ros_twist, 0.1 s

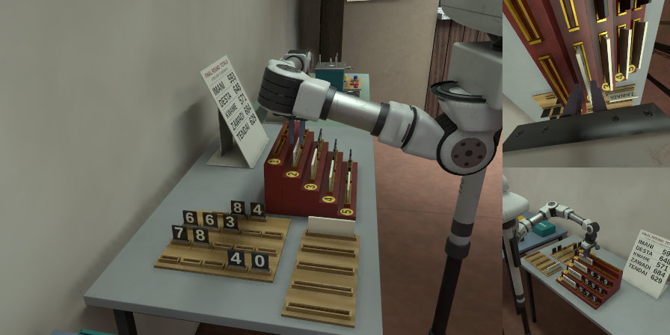R 524 -393 196, 4 16 -99, -97 23 0, 17. Base. Camera 627 780 664, 3 -90 -43, -100 -1 -4

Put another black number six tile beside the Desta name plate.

twist: {linear: {x: 0.103, y: 0.052, z: 0.081}, angular: {x: -0.03, y: 0.04, z: -0.52}}
gripper: {position: 0.026}
cmd_vel: {linear: {x: 0.000, y: 0.000}, angular: {z: 0.00}}
